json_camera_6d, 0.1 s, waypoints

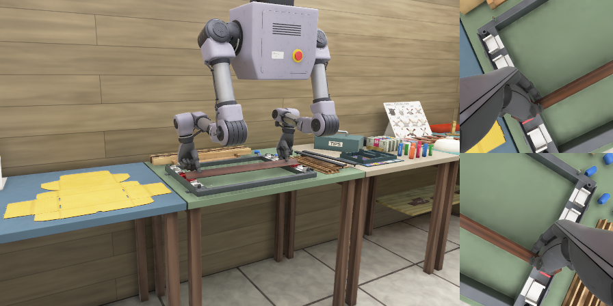R 274 36 1683, 14 88 -46, -35 48 80, 0, tips 15 39 124, 21 55 125, 5 45 63, -12 42 56, -28 40 51. L -135 81 1475, 44 84 -30, 36 -47 -80, 0, tips 14 -39 124, 21 -55 125, 5 -45 63, -12 -42 56, -28 -39 51. Base. Camera 462, 0 -98 -22
{"right": {"position": [0.274, 0.036, 1.683], "rotation": [-0.925, -0.056, -0.376, -0.355, 0.480, 0.802], "gripper": 0.000, "thumb": [0.015, 0.039, 0.124], "index": [0.021, 0.055, 0.125], "middle": [0.005, 0.045, 0.063], "ring": [-0.012, 0.042, 0.056], "little": [-0.028, 0.040, 0.051]}, "left": {"position": [-0.135, 0.081, 1.475], "rotation": [0.822, -0.249, 0.512, 0.358, -0.473, -0.805], "gripper": 0.000, "thumb": [0.014, -0.039, 0.124], "index": [0.021, -0.055, 0.125], "middle": [0.005, -0.045, 0.063], "ring": [-0.012, -0.042, 0.056], "little": [-0.028, -0.039, 0.051]}, "base": [0.000, 0.000, 0.000]}

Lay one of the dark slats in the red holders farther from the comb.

{"right": {"position": [0.274, 0.037, 1.683], "rotation": [-0.925, -0.058, -0.374, -0.356, 0.472, 0.807], "gripper": 0.000, "thumb": [0.016, 0.042, 0.122], "index": [0.021, 0.052, 0.123], "middle": [0.005, 0.045, 0.063], "ring": [-0.012, 0.042, 0.056], "little": [-0.027, 0.040, 0.051]}, "left": {"position": [-0.135, 0.082, 1.475], "rotation": [0.823, -0.257, 0.507, 0.355, -0.466, -0.811], "gripper": 0.000, "thumb": [0.015, -0.042, 0.123], "index": [0.021, -0.051, 0.124], "middle": [0.005, -0.045, 0.063], "ring": [-0.012, -0.042, 0.056], "little": [-0.027, -0.039, 0.051]}, "base": [0.000, 0.000, 0.000]}
